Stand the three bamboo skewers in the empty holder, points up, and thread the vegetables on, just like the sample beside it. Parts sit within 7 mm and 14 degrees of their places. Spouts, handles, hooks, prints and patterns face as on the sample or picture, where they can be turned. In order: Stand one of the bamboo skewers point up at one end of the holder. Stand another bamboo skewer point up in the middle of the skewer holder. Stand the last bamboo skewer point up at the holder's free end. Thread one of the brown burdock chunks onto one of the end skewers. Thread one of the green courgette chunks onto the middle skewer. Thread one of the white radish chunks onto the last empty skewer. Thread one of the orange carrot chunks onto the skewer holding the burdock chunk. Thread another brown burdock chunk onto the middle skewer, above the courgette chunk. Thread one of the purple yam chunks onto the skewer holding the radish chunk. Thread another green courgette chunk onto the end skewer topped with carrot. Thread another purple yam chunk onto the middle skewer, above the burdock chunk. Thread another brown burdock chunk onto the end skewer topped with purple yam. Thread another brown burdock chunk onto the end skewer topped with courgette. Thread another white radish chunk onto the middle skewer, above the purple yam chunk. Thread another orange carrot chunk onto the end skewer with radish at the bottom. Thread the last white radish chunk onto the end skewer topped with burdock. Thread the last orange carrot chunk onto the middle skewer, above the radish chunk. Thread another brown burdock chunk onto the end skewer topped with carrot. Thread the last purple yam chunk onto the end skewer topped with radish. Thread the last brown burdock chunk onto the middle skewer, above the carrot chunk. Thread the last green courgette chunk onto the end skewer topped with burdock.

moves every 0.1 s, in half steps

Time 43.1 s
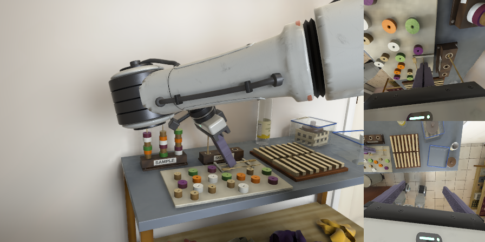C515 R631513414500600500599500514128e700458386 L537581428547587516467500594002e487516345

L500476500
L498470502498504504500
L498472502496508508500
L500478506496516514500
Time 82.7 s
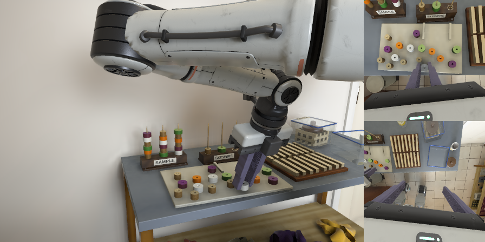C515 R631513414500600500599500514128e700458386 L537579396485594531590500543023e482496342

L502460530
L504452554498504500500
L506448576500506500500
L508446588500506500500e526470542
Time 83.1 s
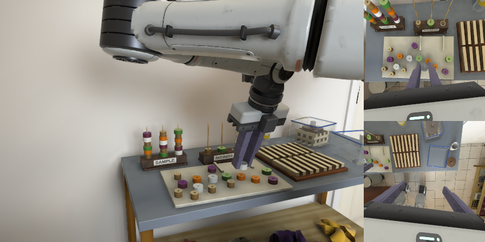C515 R631513414500600500599500514128e700458386 L538569407486594531591500541023e485491347

L508444592500506500500e530468544
L508444594502506500500e532476544
L508444594502506500500e536476544
L508446592502506500500
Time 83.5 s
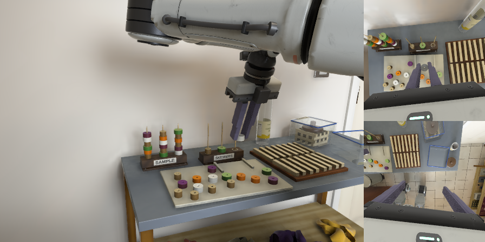C515 R631513414500600500599500514128e700458386 L540557427487594531593500537023e493485357

L508446592502508500500
L508454588502506500500
L506462580502504500500
L504476558
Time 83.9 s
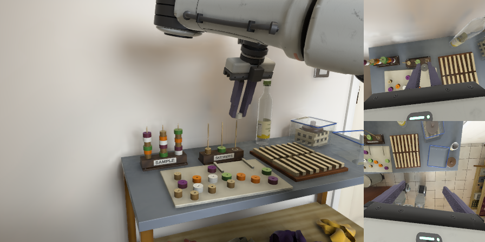C515 R631513414500600500599500514128e700458386 L543547446489594531594500533023e502482366

L502488536502502500500
L500498518
hold
hold
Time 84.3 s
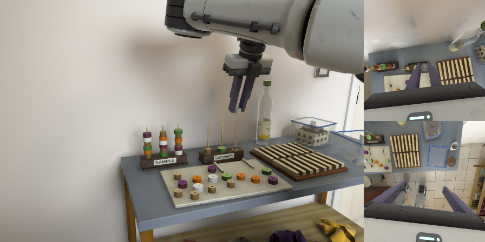C515 R631513414500600500599500514128e700458386 L543545451490594532595500532023e505483369

hold
L500510500
L500522500
L500532500e500506502
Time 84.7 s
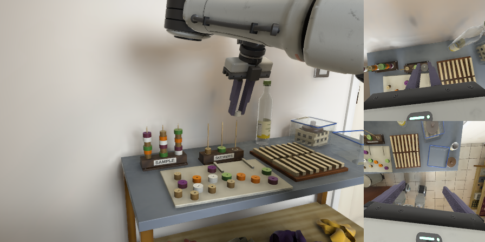C515 R631513414500600500599500514128e700458386 L543548451489594532595500532023e505484369

L500534500
L500540500
L498550500
L498574496
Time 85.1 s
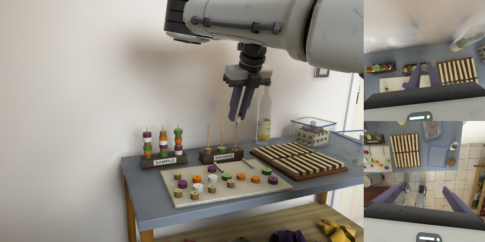C515 R631513413500600500599500514128e700457386 L543553452490593535595498532024e505485369

L496600492
L494612494
L494606492494500500490e506536508
L496602488490500500490e508532508
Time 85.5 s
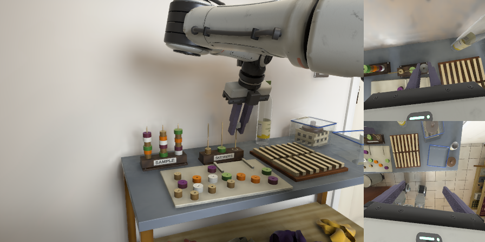C515 R631513413500600500599500514128e700458386 L544565452490593536595498532022e505491370

L494598486488500500490e508540510
L492588486e508534508
L494580486488500500500e508532508
L494568486
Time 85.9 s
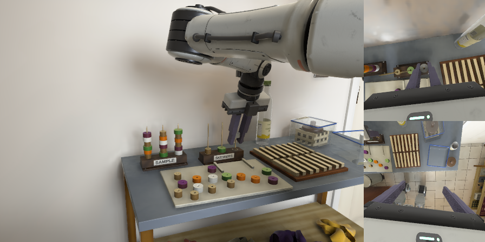C515 R631513413500600500599500514128e700458386 L543573452490593534595499532022e506494371

hold
hold
hold
L496526494496500500500
L498504498500500500512
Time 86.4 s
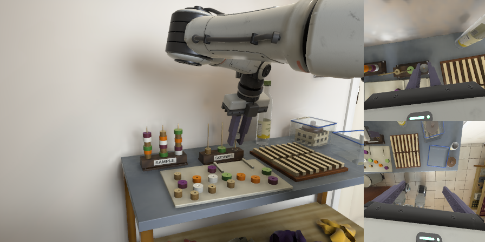C515 R631513413500600500599500514128e700458386 L543573451490593534595499532022e505495370

L500500500
hold
hold
L500498500
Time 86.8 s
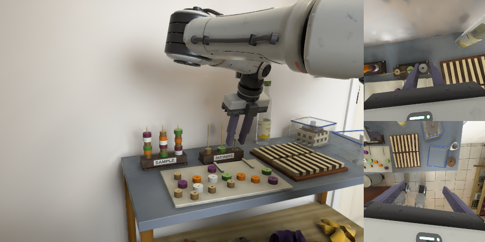C515 R631513414500600500599500514128e700458386 L543573451490593534595499532034e505495370

L500492500498500500500
L500486500496500500500
L500484498490500498500
L500484496482500494500
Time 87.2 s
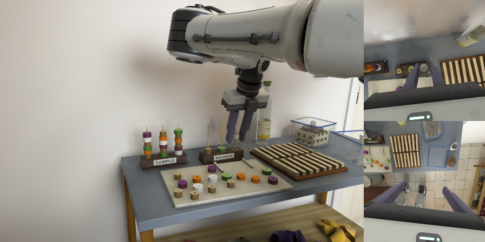C515 R631513413500600500599500514128e700458386 L543570451491595529595500532034e506493371

L500478496474500492500
L500474494470500490500
L502474492470500490500
L502480492474500492500
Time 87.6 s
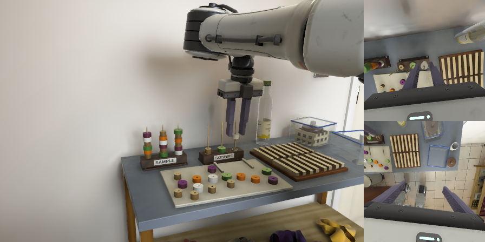C515 R631513414500600500599500514128e700458386 L543565450498600507595500532034e513493375

L502486496482500494500
L502490498488500496500
L500496498
hold
